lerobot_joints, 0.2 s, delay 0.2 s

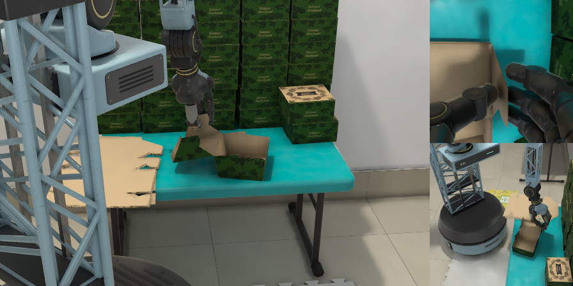R joints -24 60 -3 118 -1 -17 -7, 633 223 504, 32 7 -94, 81 50 31, 6, tips 0 -15 175, 30 13 178, 0 13 177, -30 13 178. Torso joints 369. Camera -630 -864 1273, 69 56 -45, 63 -77 0
{"j1.pos": -23.8, "j2.pos": 59.7, "j3.pos": -3.0, "j4.pos": 117.6, "j5.pos": -1.3, "j6.pos": -16.7, "j7.pos": -6.5, "grip.pos": 4, "thumb_x.pos": 0.0, "thumb_y.pos": -15.5, "thumb_z.pos": 174.6, "index_x.pos": 30.3, "index_y.pos": 13.0, "index_z.pos": 177.8, "middle_x.pos": 0.0, "middle_y.pos": 13.4, "middle_z.pos": 177.5, "ring_x.pos": -30.3, "ring_y.pos": 13.2, "ring_z.pos": 177.9, "t1.pos": 369.5}

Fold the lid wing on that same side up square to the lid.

{"j1.pos": -23.8, "j2.pos": 56.6, "j3.pos": -3.0, "j4.pos": 119.1, "j5.pos": -1.3, "j6.pos": -15.1, "j7.pos": -6.6, "grip.pos": 12, "thumb_x.pos": 0.0, "thumb_y.pos": -23.2, "thumb_z.pos": 175.1, "index_x.pos": 30.3, "index_y.pos": 21.1, "index_z.pos": 177.7, "middle_x.pos": 0.0, "middle_y.pos": 20.7, "middle_z.pos": 177.4, "ring_x.pos": -30.3, "ring_y.pos": 21.3, "ring_z.pos": 177.8, "t1.pos": 369.6}
